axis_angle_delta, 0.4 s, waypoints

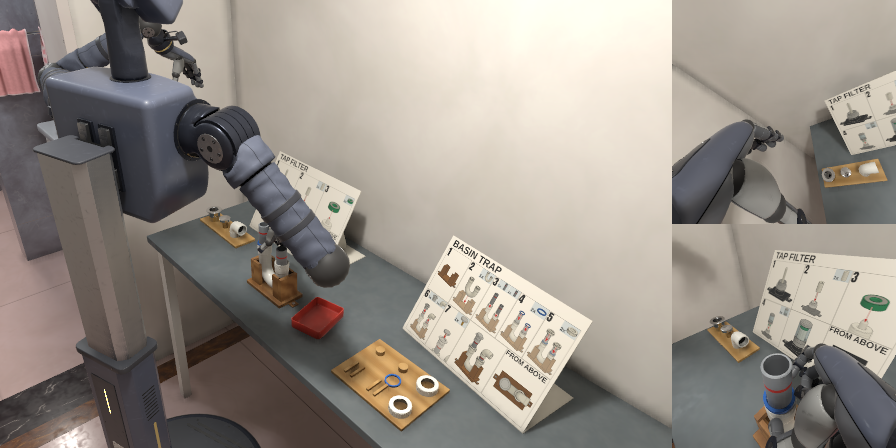R 394 -66 151, -7 62 -78, 99 14 2, 35, tips 15 12 111, 15 81 112, 7 44 73, -10 40 65, -21 39 58. L 484 273 545, 0 0 -100, -100 0 0, 96, tips 15 12 123, 21 -106 124, 4 -106 125, -13 -107 122, -28 -104 102. Base. Camera -703 -885 1001, 77 41 -50, 48 -87 3

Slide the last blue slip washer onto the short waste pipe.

right position: -0.1 -0.3 0.0; rotation: -0.99 -0.13 -0.08 0.8; gripper: 3.5; thumb: 0.0 0.0 0.0; index: 0.0 0.0 0.0; middle: 0.0 0.0 0.1; ring: 0.0 0.0 0.0; little: 0.0 0.0 0.1
left position: -0.1 0.1 0.0
base: 0.0 0.0 0.0
